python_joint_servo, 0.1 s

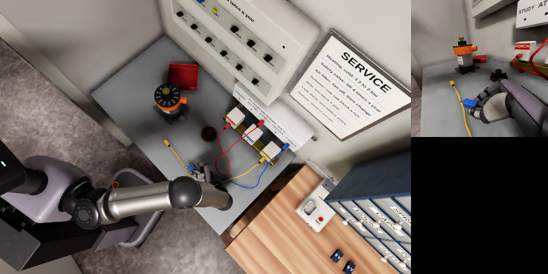R joints 118 45 -27 90 -119 77 83, 355 -311 39, -23 79 -58, 96 28 0, 3, tips 13 28 105, 13 50 106, 6 37 58, -8 34 52. Torso joints 845. Base. Camera 232 -443 1154, 23 14 -96, 53 -85 1
arm.servo_j([2.064, 0.787, -0.479, 1.571, -2.075, 1.344, 1.443])
arm.gripper.move(0.003)
arm.move_thumb(0.013, 0.028, 0.105)
arm.move_index(0.013, 0.050, 0.106)
arm.move_middle(0.006, 0.037, 0.058)
arm.move_ring(-0.008, 0.034, 0.052)
torso.move(0.845)
base.move(0.000, 0.000, 0.000)

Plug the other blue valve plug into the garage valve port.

arm.servo_j([2.096, 0.772, -0.507, 1.587, -2.075, 1.357, 1.452])
arm.gripper.move(0.000)
arm.move_thumb(0.014, 0.037, 0.102)
arm.move_index(0.015, 0.041, 0.103)
arm.move_middle(0.006, 0.037, 0.057)
arm.move_ring(-0.008, 0.034, 0.051)
